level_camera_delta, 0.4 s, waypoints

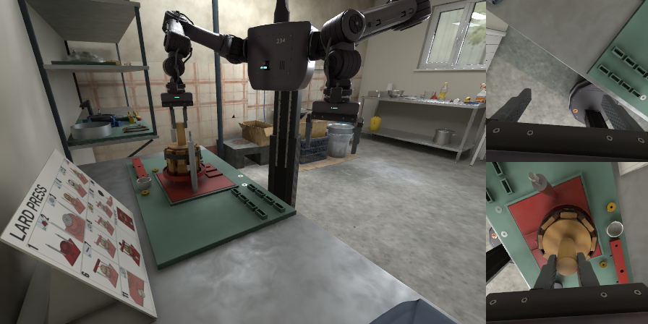R -245 181 865, 0 100 0, -96 0 -27, 31. L 241 186 597, 0 100 0, -87 0 49, 110. Base. Camera 451, 0 36 93, 100 0 0

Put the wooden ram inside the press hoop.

R499557501500500500469 L500500500 B500500500
